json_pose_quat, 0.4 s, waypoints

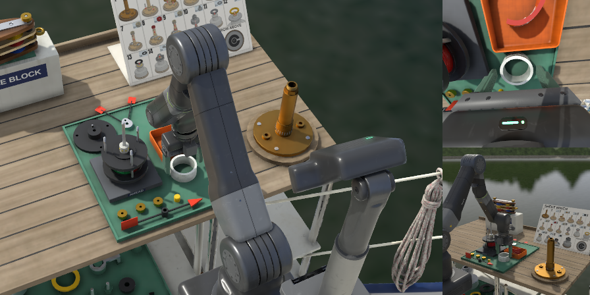R 519 -57 49, 0 0 -100, 0 -100 0, 85. Base. Camera -601 515 1580, 56 -34 -76, -46 -89 6
{"arm": {"position": [0.519, -0.057, 0.049], "rotation": [0.001, -1.000, 0.002, -0.001], "gripper": 0.085}, "base": [0.000, 0.000, 0.000]}

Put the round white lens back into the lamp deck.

{"arm": {"position": [0.519, -0.057, 0.048], "rotation": [-0.001, -1.000, 0.006, -0.001], "gripper": 0.080}}
